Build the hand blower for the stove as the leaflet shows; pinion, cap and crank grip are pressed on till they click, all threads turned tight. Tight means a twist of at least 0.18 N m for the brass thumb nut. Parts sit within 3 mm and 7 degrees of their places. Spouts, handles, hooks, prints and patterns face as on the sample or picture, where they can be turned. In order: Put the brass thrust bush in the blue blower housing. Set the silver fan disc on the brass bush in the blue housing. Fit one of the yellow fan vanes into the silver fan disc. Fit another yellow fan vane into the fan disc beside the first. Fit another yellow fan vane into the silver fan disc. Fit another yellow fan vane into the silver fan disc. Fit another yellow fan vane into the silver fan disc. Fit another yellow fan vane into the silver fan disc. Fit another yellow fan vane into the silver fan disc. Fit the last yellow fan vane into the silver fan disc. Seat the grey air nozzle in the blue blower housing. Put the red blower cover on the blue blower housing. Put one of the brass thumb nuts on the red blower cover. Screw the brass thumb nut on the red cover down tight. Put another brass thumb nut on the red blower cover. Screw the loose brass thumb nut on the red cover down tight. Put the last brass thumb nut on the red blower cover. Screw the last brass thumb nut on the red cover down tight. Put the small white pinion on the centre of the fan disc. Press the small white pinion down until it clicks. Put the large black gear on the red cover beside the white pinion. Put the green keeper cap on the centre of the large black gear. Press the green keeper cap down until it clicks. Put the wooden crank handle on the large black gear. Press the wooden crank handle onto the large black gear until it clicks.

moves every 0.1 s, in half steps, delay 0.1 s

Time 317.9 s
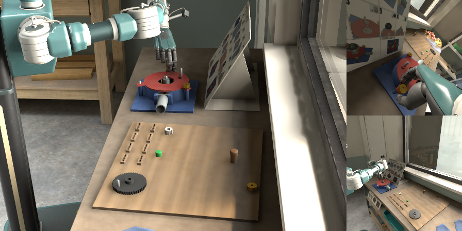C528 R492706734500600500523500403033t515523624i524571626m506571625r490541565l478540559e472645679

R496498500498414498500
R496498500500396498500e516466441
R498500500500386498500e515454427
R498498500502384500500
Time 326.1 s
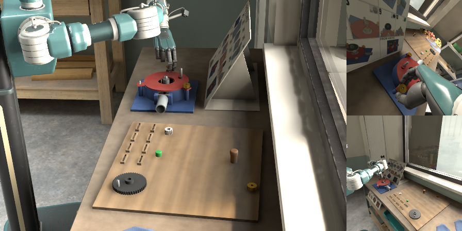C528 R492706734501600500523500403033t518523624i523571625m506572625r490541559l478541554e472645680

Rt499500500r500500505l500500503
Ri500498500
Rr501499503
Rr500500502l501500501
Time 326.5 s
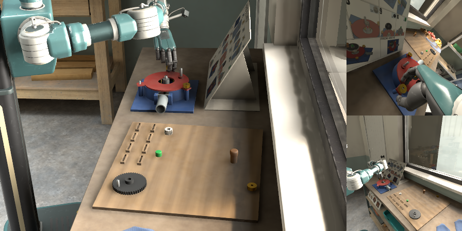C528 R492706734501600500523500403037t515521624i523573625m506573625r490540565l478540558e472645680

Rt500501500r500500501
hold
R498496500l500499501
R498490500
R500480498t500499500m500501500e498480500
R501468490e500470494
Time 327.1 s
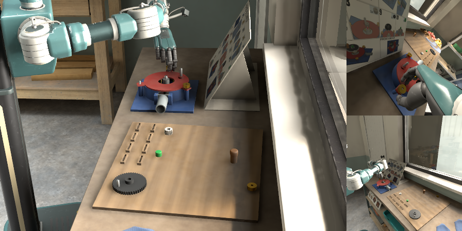C528 R492705734500600500523500403037t515521624i523573625m506573625r490540566l478539559e472644679

R506458478e503462480
R511454461e507456460
R516458441500498500500e506440446
R521466421e503428434
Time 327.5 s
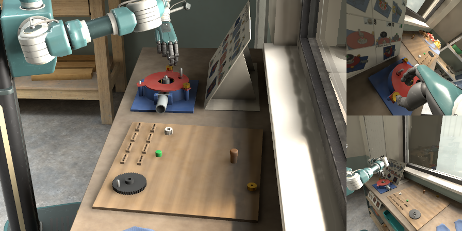C528 R494697728501600501523500403038t515521624i523573625m506574625r490540566l478539559e472637675

R526476408500498500500e497422428
R529490398500498502500e498442418
R531498394498496502500
R531506394e500482414
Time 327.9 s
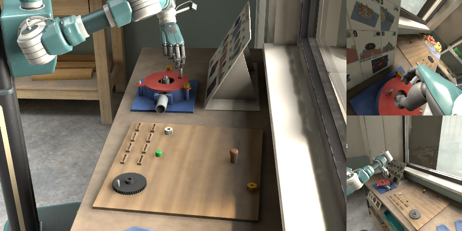C528 R500693709500600501525501403038t515521624i523573625m506574625r490540566l478539559e472622660

R531506394498498500500e492474417
R529508394500498498500e488478417
R529508396500496498500e488492415
R531508396
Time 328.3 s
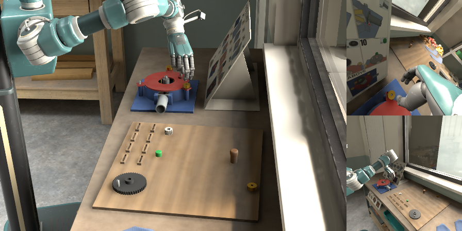C528 R507695686501600501527500404038t515521624i523573625m506574625r490540566l478539559e471618642

R531508396498496500500
R531508394
R531508394
R531508394500498498500
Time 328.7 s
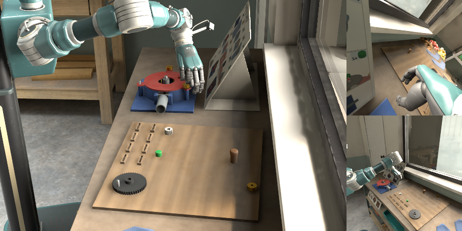C528 R513697664500600500530500405038t515521624i523573625m506574625r490540566l478539559e468619624

R531508396500496498500
R531508396
R529508396498496500500e471536428
R529508396e471546430
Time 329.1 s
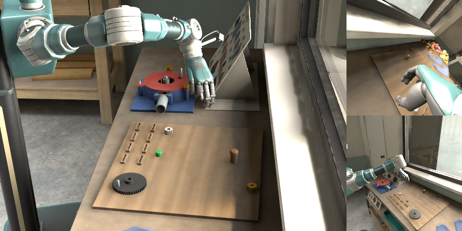C528 R520699642500600500532500405038t515521624i523573625m506574625r490540566l478539559e462622608

R529510394e470548436
R531508394500498498500e468534446
R531508396500496498500e469528454
R531508396498496498500e471534458
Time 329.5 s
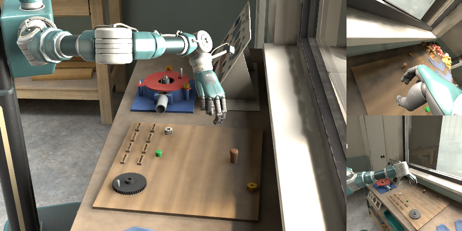C528 R527701620500600500534500406038t515521624i523573625m506574625r490540566l478539559e456631595

R531508396498496498500e474534464
R531508394e476520472
R531506396500498498500
R531508396498498498500
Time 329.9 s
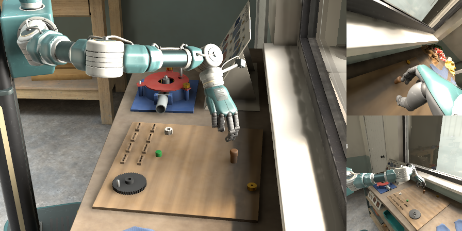C528 R533703598500600500536500407038t515521624i523573625m506574625r490540566l478539559e450636588

R529512396498496498500
R529514396
R529518400500498498500e512514507
R529522404500498498500
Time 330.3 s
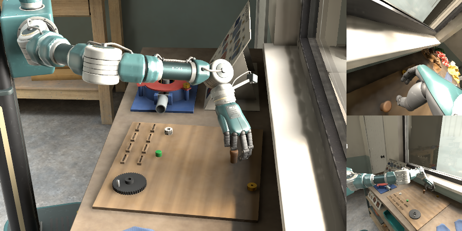C528 R540706576500600500538499407038t515521624i523573625m506574625r490540566l478539559e448640585

R526522416
R521522431498498498500
R515518453
R508514472
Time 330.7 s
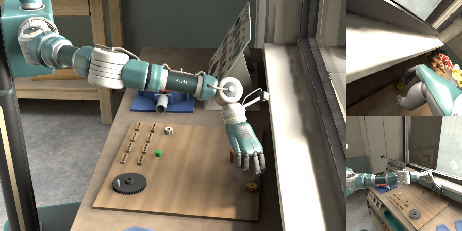C528 R545711559500600499539499408038t515521624i523573625m506574625r490540566l478539559e452643588

R503508488
hold
hold
R496498504
hold
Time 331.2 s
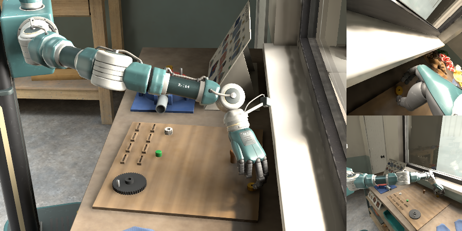C528 R546713556501600499539499408038t515521624i523573625m506574625r490540566l478539559e454646590

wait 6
R494496504
hold
hold
hold
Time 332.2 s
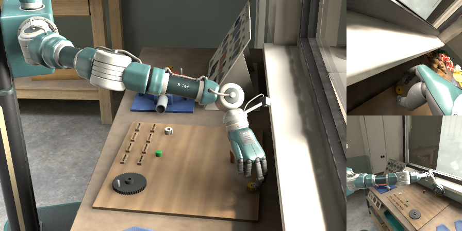C528 R546713557501600499539499408038t515521624i523573625m506574625r490540566l478539559e453645589

R498502504500498500500
R496510504500498502500
R496518502
R496522502t500502500i500498500m500497500
R496518502t500504500i500496500m500495500
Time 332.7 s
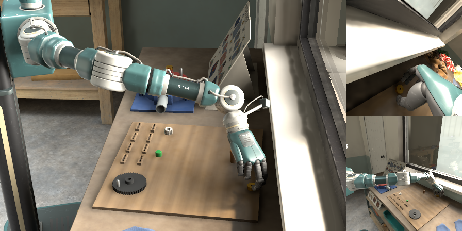C528 R546715557500600499540499408038t515521624i523573625m506574625r490540566l478539559e454646590

R496510504m500495500
Rt500504500i500496500m500495500
R496500502t500503500i500496500m500495500
Rt500503500i500496500m500495500
